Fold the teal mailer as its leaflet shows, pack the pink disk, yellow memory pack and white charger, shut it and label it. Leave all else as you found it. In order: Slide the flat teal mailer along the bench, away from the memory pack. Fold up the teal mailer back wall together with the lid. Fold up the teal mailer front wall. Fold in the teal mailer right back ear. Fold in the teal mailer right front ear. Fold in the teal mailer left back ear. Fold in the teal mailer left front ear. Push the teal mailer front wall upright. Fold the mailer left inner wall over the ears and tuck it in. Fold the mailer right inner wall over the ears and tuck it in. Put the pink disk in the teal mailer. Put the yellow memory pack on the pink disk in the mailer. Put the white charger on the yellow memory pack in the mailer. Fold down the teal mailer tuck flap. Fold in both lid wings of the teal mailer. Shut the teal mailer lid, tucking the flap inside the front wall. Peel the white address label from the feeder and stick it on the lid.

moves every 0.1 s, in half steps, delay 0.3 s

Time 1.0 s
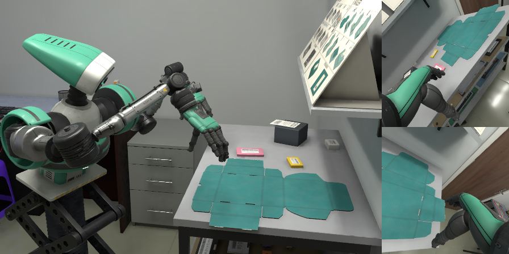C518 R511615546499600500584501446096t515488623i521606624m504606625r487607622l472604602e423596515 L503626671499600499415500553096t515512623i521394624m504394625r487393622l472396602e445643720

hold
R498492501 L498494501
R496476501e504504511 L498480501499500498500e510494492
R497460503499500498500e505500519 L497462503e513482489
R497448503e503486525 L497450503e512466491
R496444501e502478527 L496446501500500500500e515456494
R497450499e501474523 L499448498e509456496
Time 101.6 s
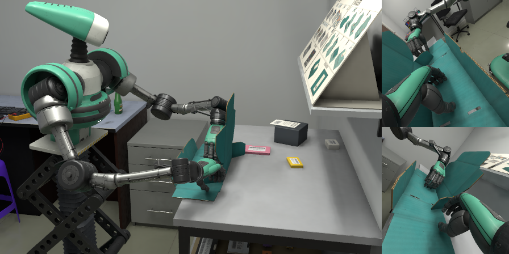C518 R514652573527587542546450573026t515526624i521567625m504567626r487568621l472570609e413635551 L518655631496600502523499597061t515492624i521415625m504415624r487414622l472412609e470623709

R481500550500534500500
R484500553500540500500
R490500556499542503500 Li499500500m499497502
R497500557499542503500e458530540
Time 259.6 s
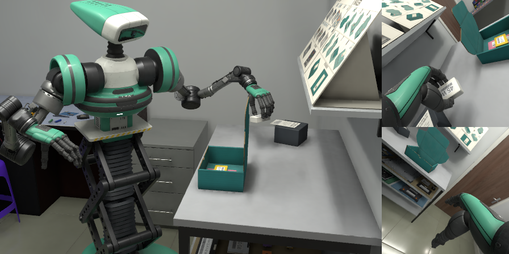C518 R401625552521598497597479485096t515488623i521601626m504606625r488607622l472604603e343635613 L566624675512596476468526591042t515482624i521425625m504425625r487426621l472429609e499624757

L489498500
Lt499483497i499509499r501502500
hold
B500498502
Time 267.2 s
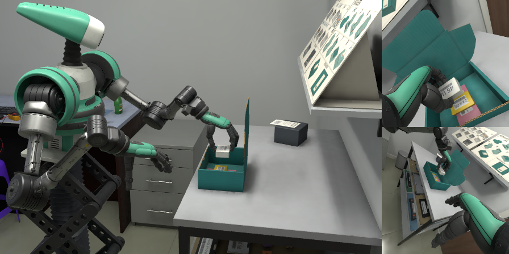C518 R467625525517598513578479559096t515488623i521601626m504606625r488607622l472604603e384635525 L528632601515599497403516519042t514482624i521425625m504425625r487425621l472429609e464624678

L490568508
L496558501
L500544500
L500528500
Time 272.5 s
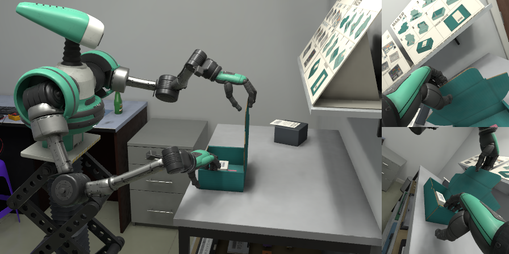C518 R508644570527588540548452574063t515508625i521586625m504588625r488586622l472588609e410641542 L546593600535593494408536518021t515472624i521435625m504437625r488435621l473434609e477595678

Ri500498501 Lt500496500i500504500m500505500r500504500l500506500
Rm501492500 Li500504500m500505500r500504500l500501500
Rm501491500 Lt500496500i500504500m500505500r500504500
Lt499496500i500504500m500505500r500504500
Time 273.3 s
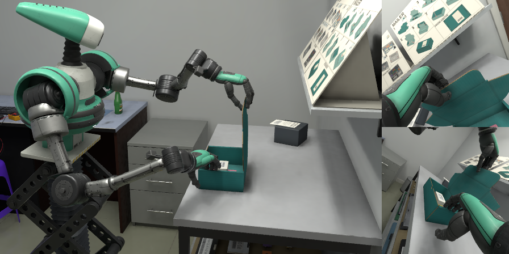C518 R508644570527588540547452574063t515508625i521585626m504587626r488586622l472588609e410641542 L546593600535593494408536518002t515464624i521445625m504448626r488446621l472440610e477595678

Rm500490499 Lt502483493i499506496m501506497r500503499l500502499
Ri500499499 Lt502479491i499509496m501507497
Lr501503499
Ri500500499 Lm500508497r501504498
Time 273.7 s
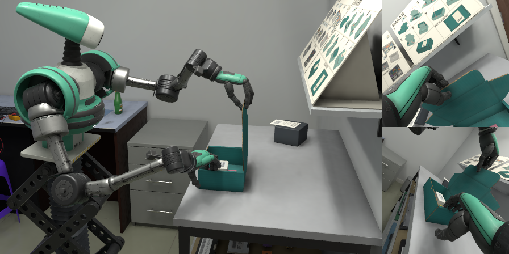C518 R508644570527588540547452574062t515508625i521585626m504587625r488586622l472588609e410641542 L546593600535593494408536518000t515462624i521448624m504448626r487447622l472441609e477595678

Rm500490499 Lt502482493r501505498
Lm501508496
Ri500500501 Lr501504498
L498502501497500493500
Rm500489500 L493504503496500478500
Rm500489499 L488508503493498466500
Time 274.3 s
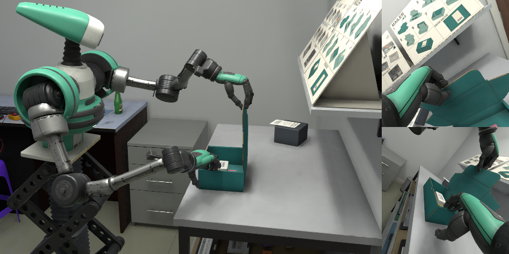C518 R508644570527588540547452574062t515508625i521585625m504586625r488586622l472588609e410641542 L546593600535593494408536518000t515462624i521448624m504449626r487448622l472442609e477595678

L486512503492498462500e490532540
L486516503492500464500
L488520503492500464500
L490526502492498464500
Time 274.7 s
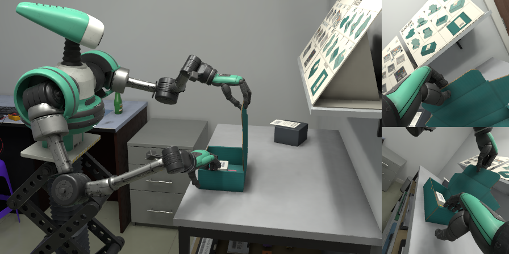C518 R508644570527588540547452574063t515508625i521585626m504587625r488586622l472588609e410641542 L544593600552585490416552516000t515462624i521448625m505449626r488447622l472442609e475601685

Rm501488499 L492532501491498465500
L494538502491498467500
L496544501493498466500e482534520
L498548501492498464500e482532515
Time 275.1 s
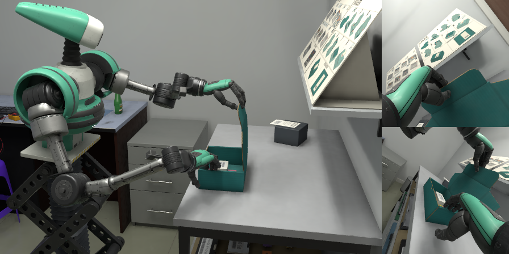C518 R508644570527588540547452574062t515508625i521585626m503586625r488586622l472588609e410641542 L542594601573567486434574513000t515461623i521447625m505448626r488446622l472440609e472608691

L500554500491498465500t501485495i499511496m500510495r501506497l501502500
L503556501491498467500
L506556500493498466500
L508556499494500468500t501483493i500509496r500504498
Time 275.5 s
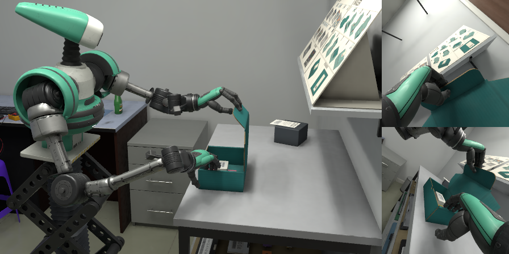C518 R508644570527588540548452574062t515508625i521585626m504586625r488586622l472588609e410641542 L540598601587546483454589509000t515459623i521447625m505447626r488446622l472441609e469613694

L513558499493500472500
L516556498493500477500i500508496r500502499
Rm501488499 L520558496495498483500e497510471
L520552496498500490500
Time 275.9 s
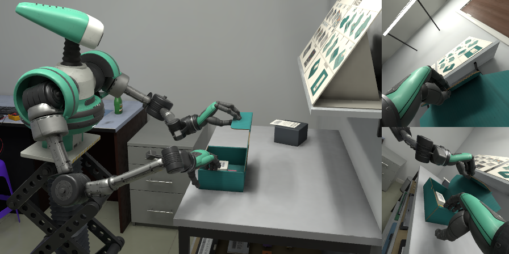C518 R508644570527588540547452574062t515508625i521585626m504586625r488586622l472588609e410641542 L540607601596521482479598504000t515462624i520448625m504447626r488448621l473442609e466620694

L514538499t503481492i499512495m501514494r500504498
hold
hold
hold
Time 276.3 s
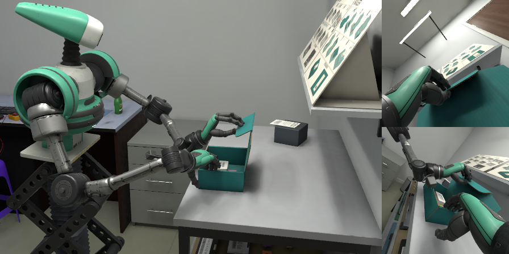C518 R508644570527588540548452574062t515508625i521585626m504586625r488586622l472588609e410641542 L542613601598502481498600501004t515461624i521444626m503441628r487444622l473442609e465622688

hold
Rm500487499
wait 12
L500508500501500514500t501490497i499507498m501508497r501502499
L494494502502500521500t500499500i500501500m500501500r500501500
L493484503502500523500t500501500i500499500m500499500r500499500l500499500
L492476501504500522500t500502500i500499500m500498500r500498500l500498500
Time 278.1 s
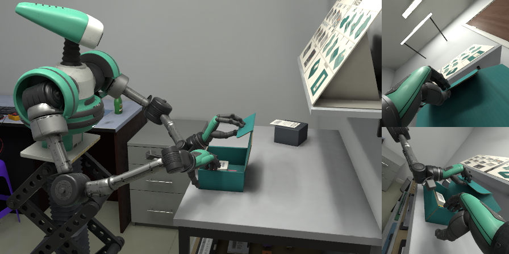C518 R508644570527588540547452574062t515508625i521585626m504586625r488586622l472588609e410641542 L543613600598502481498600501004t515461624i522443626m503440629r487443622l473442609e465622689

L486466503505500524500t500503500i500498500m500497500r500497500l500497500
L474460506504500526500t500504500i500497500m500496500r500496500l500496500
Rm501488498 L459460510506500526500t500509500i500491499m500492498r500492500l500492500e501488525
Rm501489498 L444464511505502524500t500513500i500487499m500489498r501492499l499488500e501490525
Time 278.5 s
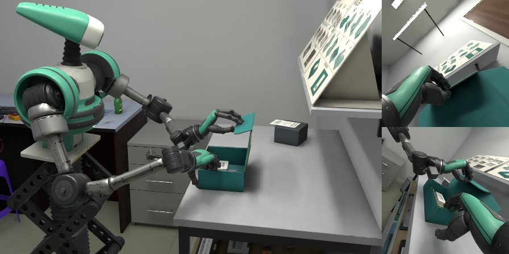C518 R508644570527588540547452574062t515508625i521585626m504585625r488586622l472588609e410641542 L541610601597515482485599503007t515462624i522442626m504439629r487442622l473441609e465621692

L440472517505504524500t500517500i500485499m500487498r501487499l499485500e496492529
Rm500489499 L448484527508508527500t500519500i500484499m500487498r500485500l499481500e494490539
L475498540515516533500t500517500i499486500m500487499r500487500l500483500e493474565
L501512551518526540500t500511500r500487500l500490500e489456588
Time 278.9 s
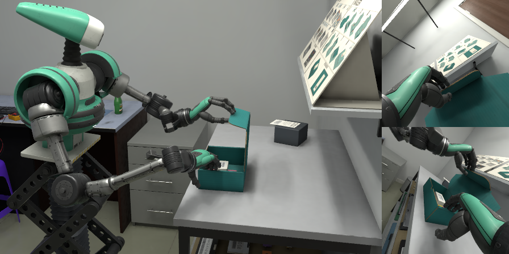C518 R508644570527588540547452574062t515508625i521585626m505585625r488586622l472588609e410641542 L530602603591536482465593507028t515473624i522431626m504429627r487434622l473431609e465619699

L516518558519530544500e484440596
Rm500489499 L519520559520532546500
L518522557520532546500
L520522557520532546500
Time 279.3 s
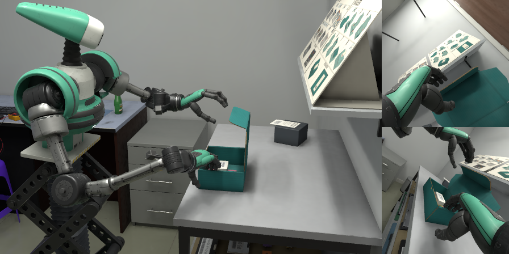C518 R508644570527588540547452574062t515508625i521585626m505585625r488586622l472588609e410641542 L525603613576561475444579523061t515491624i521415625m504415626r488417622l472412609e463610716

L523522558521532548500
L525522557521532548500
Rm499490500 L525524557520530546500
L522522551519530542500
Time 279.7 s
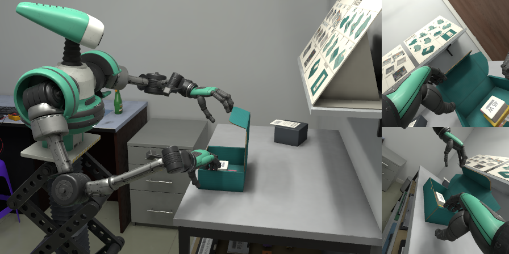C518 R508644570527588540547452574062t515508625i521585626m504585625r488586622l472588609e410641542 L528608624549583472431556545063t515492624i521415625m504414626r488414622l472412609e459599728

L517520543518534529500
L511520532515536516500
R500504496m500490499 L507518523513536501500
R500494496 L503516514512536487500
